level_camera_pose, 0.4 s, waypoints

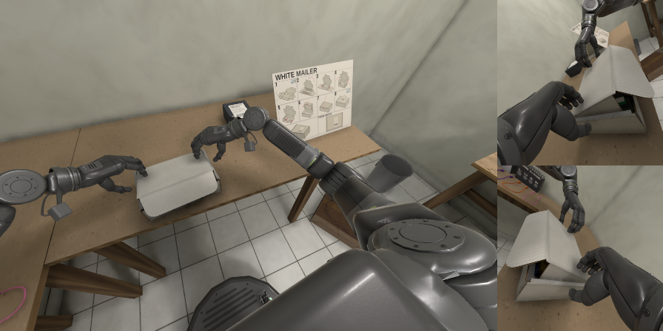R -129 462 419, -35 94 -3, -94 -35 -5, 45, tips 15 17 125, 21 77 125, 4 76 125, -13 78 122, -27 80 109. L -332 463 313, 22 94 27, -59 35 -73, 46, tips 15 -17 124, 21 -78 126, 4 -77 125, -13 -77 122, -28 -79 109. Base. Head -27 46. Camera 1339, 3 77 64, 100 -3 0
R468616355465594497406465495045t500500500i500500500m500500500r500500500l500500500 L417616328522594527441535427046t500500500i500500500m500500500r500500500l500500500 B500500500 E500500

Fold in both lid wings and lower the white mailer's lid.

R468616355466594498406466494043i500495500 L417616328521594527441535427045i500503499m500500499
